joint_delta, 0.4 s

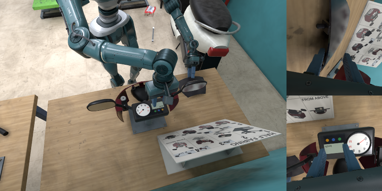R joints 77 28 -64 55 -118 95 48, 631 -280 272, 10 -8 -99, -45 -89 3, 36. L joints 37 21 -51 47 -63 29 11, 615 107 43, 56 -69 -47, 40 -27 88, 40. Torso joints 483. Base. Camera 748 -511 786, -32 35 -88, 73 68 1

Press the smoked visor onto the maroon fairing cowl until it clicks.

R500500500499500500500500 L509477508462505508478500 B500500500
